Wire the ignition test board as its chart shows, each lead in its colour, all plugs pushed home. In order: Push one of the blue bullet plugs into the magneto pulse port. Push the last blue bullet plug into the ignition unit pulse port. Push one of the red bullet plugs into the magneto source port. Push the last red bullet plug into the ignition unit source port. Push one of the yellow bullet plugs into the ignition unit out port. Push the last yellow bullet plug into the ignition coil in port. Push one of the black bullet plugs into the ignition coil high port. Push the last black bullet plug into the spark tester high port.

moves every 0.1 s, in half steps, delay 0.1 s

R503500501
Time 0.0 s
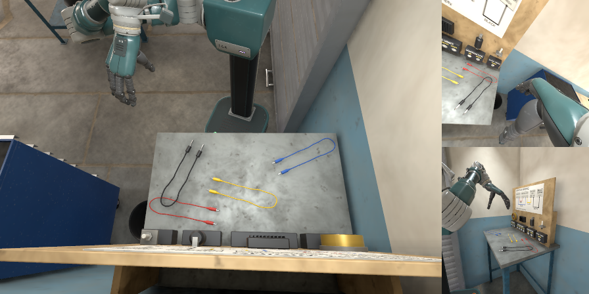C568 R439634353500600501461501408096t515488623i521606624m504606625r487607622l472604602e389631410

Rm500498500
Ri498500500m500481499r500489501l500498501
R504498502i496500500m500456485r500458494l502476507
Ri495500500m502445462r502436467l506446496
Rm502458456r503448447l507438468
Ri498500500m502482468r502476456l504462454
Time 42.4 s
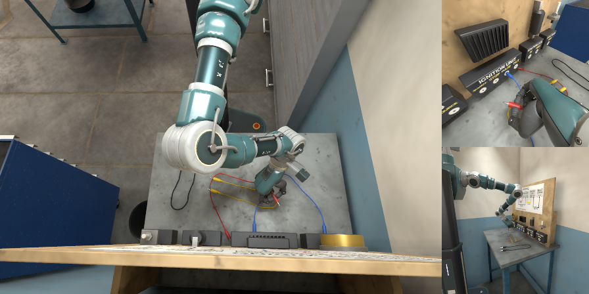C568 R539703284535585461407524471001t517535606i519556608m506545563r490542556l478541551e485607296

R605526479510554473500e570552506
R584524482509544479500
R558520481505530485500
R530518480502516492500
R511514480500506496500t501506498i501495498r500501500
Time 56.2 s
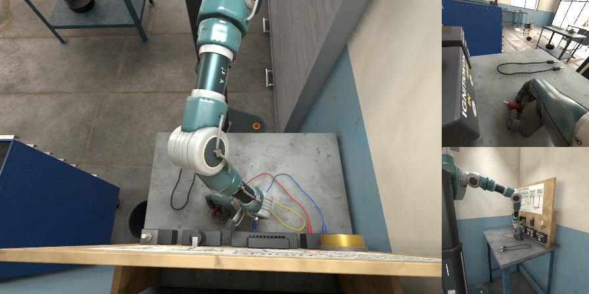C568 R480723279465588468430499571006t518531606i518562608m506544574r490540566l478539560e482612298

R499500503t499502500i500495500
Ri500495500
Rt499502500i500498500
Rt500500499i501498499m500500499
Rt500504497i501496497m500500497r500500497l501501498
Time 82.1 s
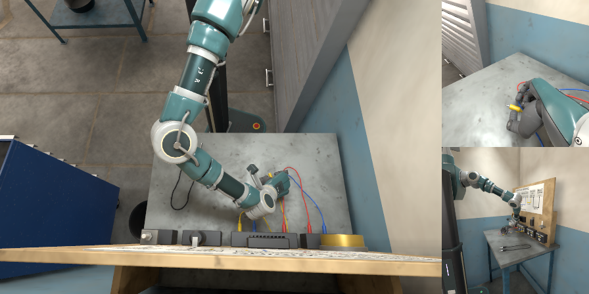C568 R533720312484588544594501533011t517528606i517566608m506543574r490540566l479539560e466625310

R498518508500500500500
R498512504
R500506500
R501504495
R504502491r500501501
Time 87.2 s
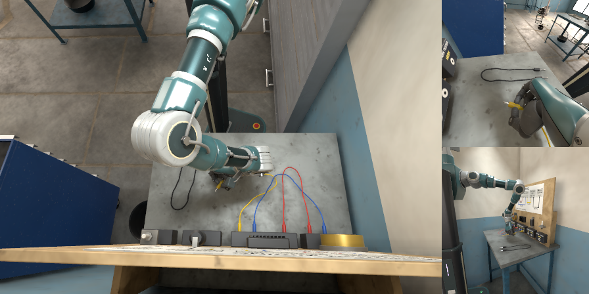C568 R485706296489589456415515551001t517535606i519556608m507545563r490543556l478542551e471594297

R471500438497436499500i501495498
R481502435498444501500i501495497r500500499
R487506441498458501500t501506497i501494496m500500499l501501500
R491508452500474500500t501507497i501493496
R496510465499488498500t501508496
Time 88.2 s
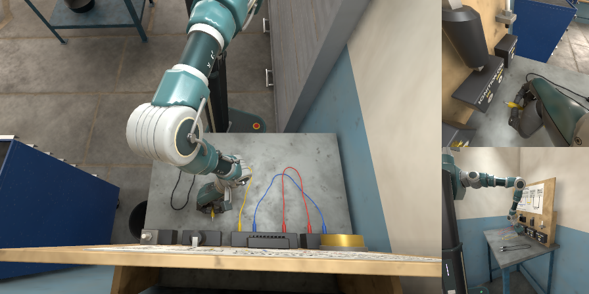C568 R480710277511589455401516506001t517535607i519556608m507545563r490543556l478542551e472589297

hold
hold
R500498496t501505497r500499501l501500501
R499498487500498500500t501507496i501493496l501500500
R498498480m500500499r500500499
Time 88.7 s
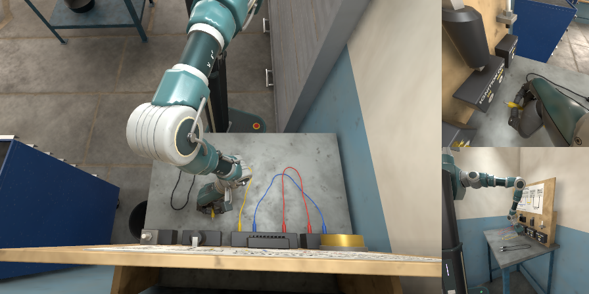C568 R480710275512589456401516506000t517535606i519556608m507545565r490542558l479541552e472588297

R499498478500498500500t501507497i501492496l500501499
R501498481m500500498
R499498487
R499500489
R500500491
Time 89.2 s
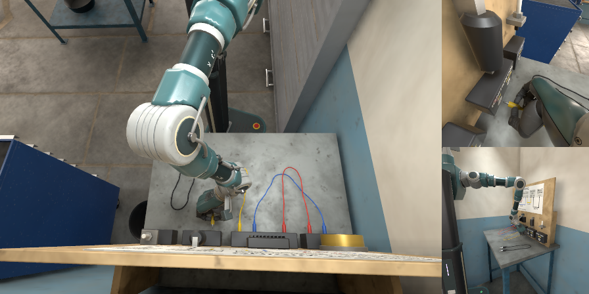C568 R480710270512589456401516505000t517535606i518556608m507545563r490543557l478542551e472588296

R499498494
R499498494
R499498494
R500500493
hold
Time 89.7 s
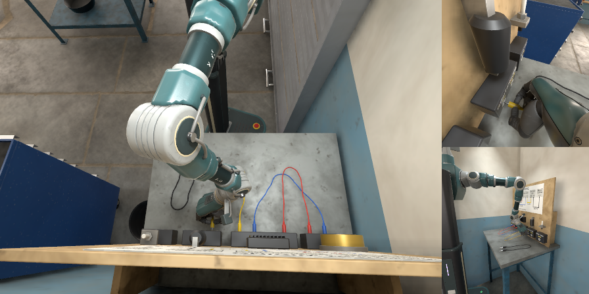C568 R480710268512589456401516505000t517535606i518556608m507545563r490543557l478542551e472588296

Rt501508496i502492495
Rt501510495i502490494
Rt501511494i502489493
Rt502514492i503486491
R501498495t503517490i504483488
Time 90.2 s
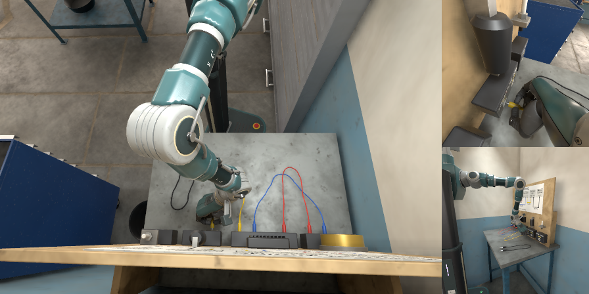C568 R480710268512589456401516505000t517535606i518556608m507545563r490543557l478542551e472588296

R501496490t503518489
R500496484497498499500i504482487
R501498481496498500500
R500498479494500501500
R500496477491500500500
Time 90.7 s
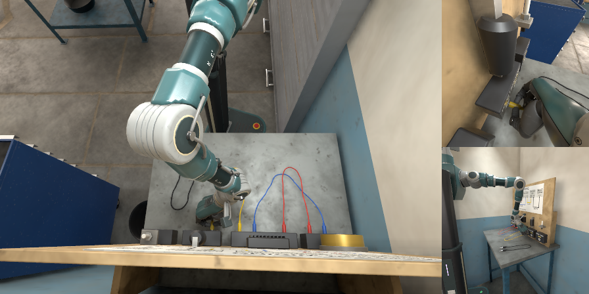C568 R480710266512588454401516505000t515536606i519556608m507545563r490543557l478542551e472589297

R501496478
hold
hold
R501496495503500501500
R501496502504500500500
R501498506504498500500
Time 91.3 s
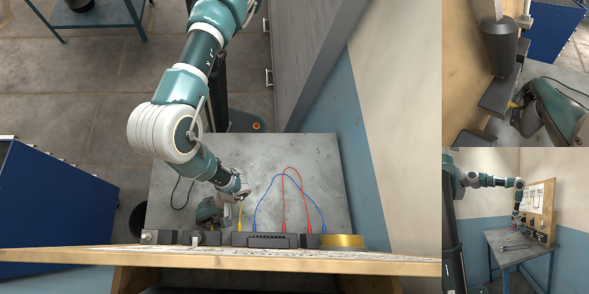C568 R480710265512588454401516505000t515536606i519556609m507545563r490543557l478542551e472589297

R503498510504498500500
hold
Rt504516491i504484488r499501499l500500499
Rt504518490i504482487
hold
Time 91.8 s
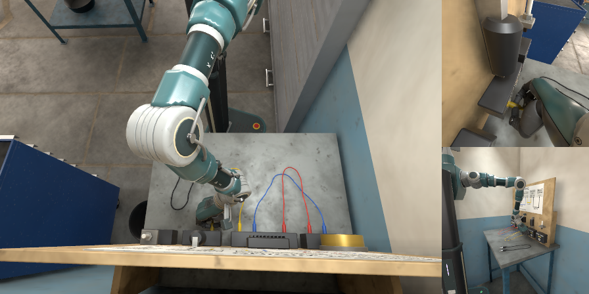C568 R480710265513589456401516504000t517536606i518556608m507545563r490543556l478542551e472588296

Rt502514493i503486491
Rt501505498i501495497
Rt500499500i500501500
R500498504t500498500
Rt500497500i500502499
Rt500497501i500502499
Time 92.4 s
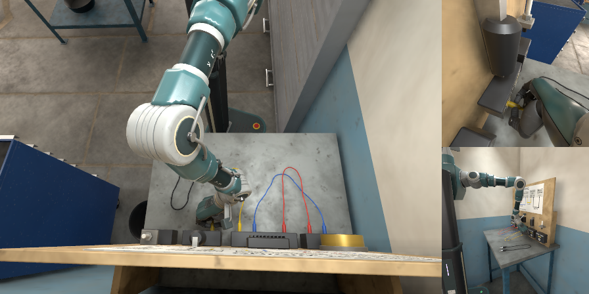C568 R480709266513589456401516504002t517534606i518558609m507545563r489543556l478542550e473588296

Rt500494501i499507499m500500502r500499502l500500501
Rt500493501i499509500m500499506r501498503l501498503
Ri499507500r501498507l501497504
Rt500498499m500500506r500499504l501499504
Rm500500506l500499503
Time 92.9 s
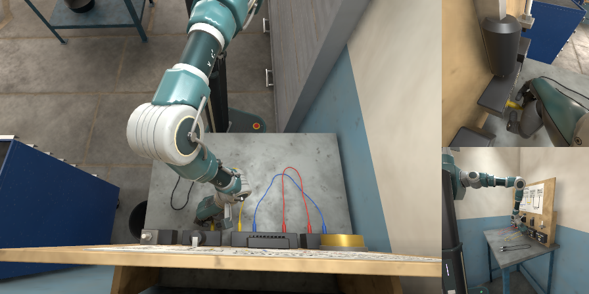C568 R480710266513589456401516504014t517526607i517567608m507544569r490541561l479539554e473588296

Rr500500502
Rr500500502l500500502
Rm500500501r500500502
R499498505r500500502l501500502
R499490514r500500502
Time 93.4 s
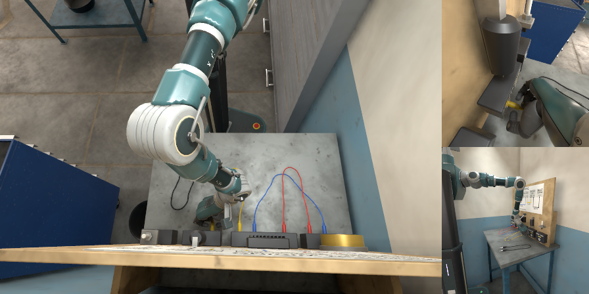C568 R480710266513589456401516504013t517527606i517567608m507544574r490541564l478540557e473588296

R498480524l500500502
R494472538500492500500r500499501
R488470548501480502500r500499501l500500501
R483480547503464501500
R478494542504450502500
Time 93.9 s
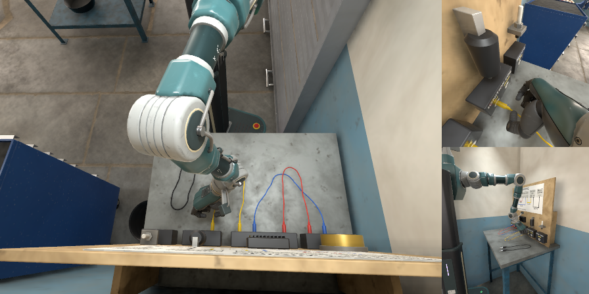C568 R478703275518589459402516490013t517527606i517567608m507544574r490540566l478539559e477579295

R472502544504438502500
R470504547502432503500
R468504553500428504500
R468506557499426505500
R468508560495426503500
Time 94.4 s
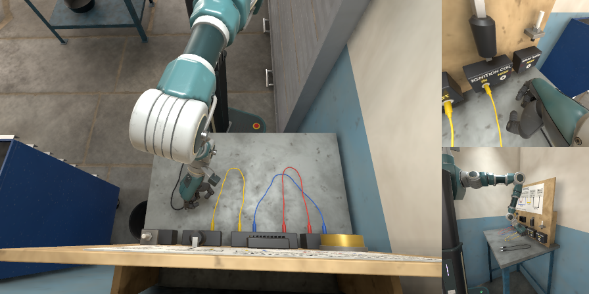C568 R470705289535591479426513434013t517527606i517567608m507544574r490540566l478539559e476581295

R467508563491426500500
R468510565487426498500
R469510566486428496500
R469510566488428495500
R471510565489426497500
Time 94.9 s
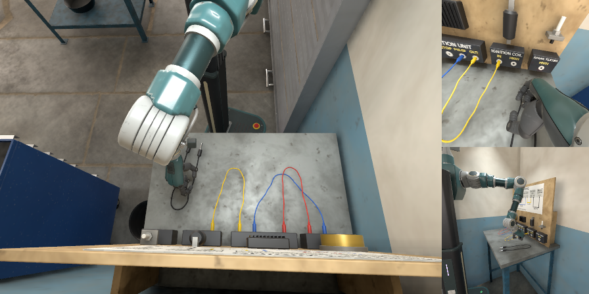C568 R462707307544590499485506401013t517527606i517567608m507544574r490540566l478539559e464594301

R472510564492426498500
R476510562493428500500
R480510558494428501500
R484508553495426503500
R485508550496426505500
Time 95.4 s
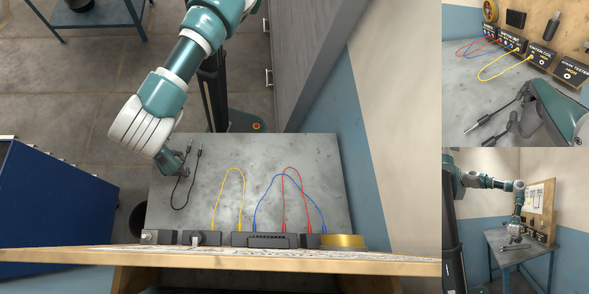C568 R454710324537590523552500415013t517527606i517567608m507544574r490540566l478539559e457601306

R487508546495428507500
R490506543493434508500
R491506537492442507500
R494506529494454506500
R497508523496466505500
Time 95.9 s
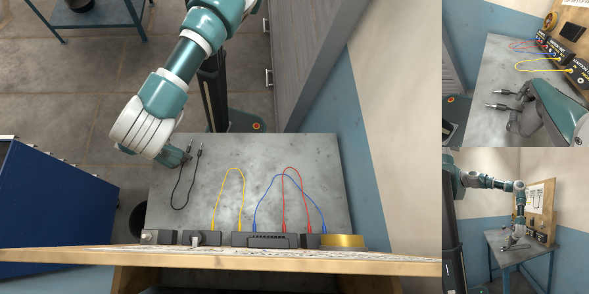C568 R450712335515593533590501457013t517527606i517567608m507544574r490540566l478539559e457601305

R501514513498480504500
R501516506499490503500
R502510503
hold
R503500501
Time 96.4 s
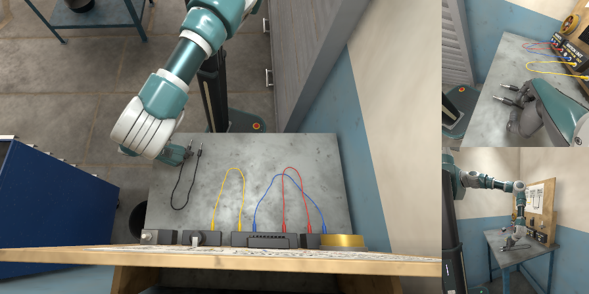C568 R449715337510594533594502466013t517527606i517567608m507544574r490540566l478539559e457602306

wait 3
R504500500
hold
hold
R503498501
hold
hold
R510506506
R517512509500498500500
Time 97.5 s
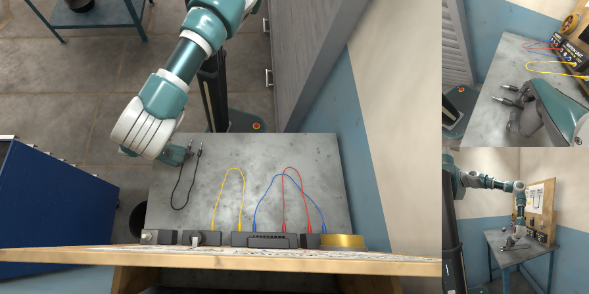C568 R450715337510594533594502466013t517527606i517567608m507544574r490540566l478539559e457602306

R520520511
R519524512500496500500
R515522510
R508518507
R504514507
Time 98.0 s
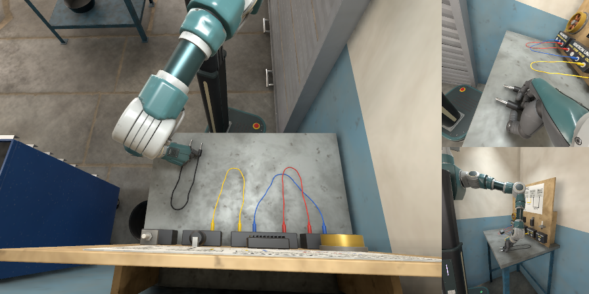C568 R454721339510594534595501468013t517527606i517567608m507544574r490540566l478539559e456606307

R503508505
R503504501
hold
hold
R501498502t500503500i500497500
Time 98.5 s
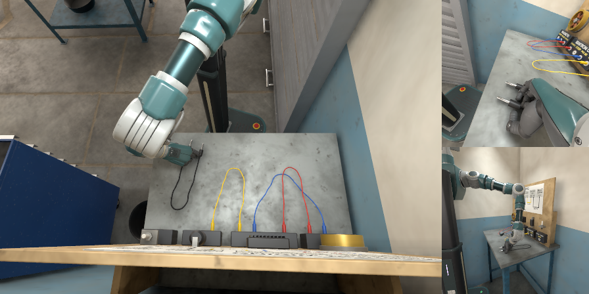C568 R454722340510594534595501468013t517527606i517567608m507544574r490540566l478539559e456607308

Rt501505500i501495500
Ri501495500
R503498501i501495500
Ri500495500
Rt500501500i500495500
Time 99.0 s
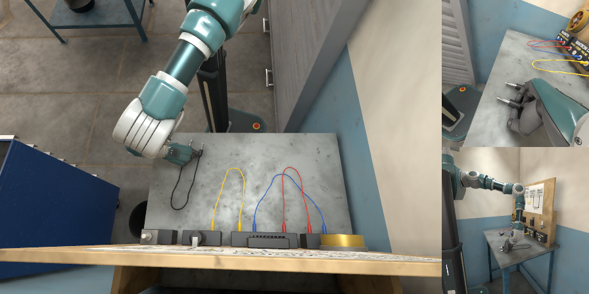C568 R454722340510594534595501468006t518532606i518561608m507544574r490540566l478539559e456607308

Rt500499500i500499499
Rt500505497i501494496m500500499r500500499l501500499
R501496502t501513493i502488492m500500497r500500497l501500497
R501486502t502517491i503484491
R502474499500502500500m500500497r500500497
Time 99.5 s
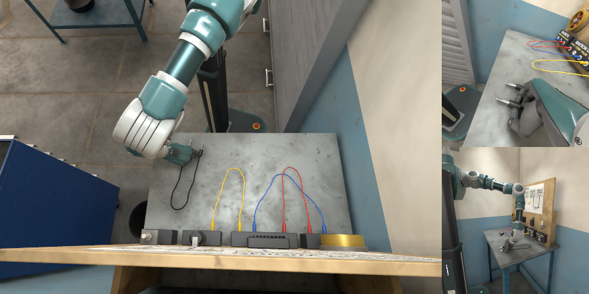C568 R454722340510594534595501468002t518533605i518558607m507544572r490540564l479539558e456606307

R507468489504514502500t502517492i503484491m500500497r500500497l500500498
R510468478510526506500m500500497l501500498
R513474467514536508500t502517491m500500497r500500497l501501498
R516482459518544511500m500500497r500500497l500501498
R517486453519554510500
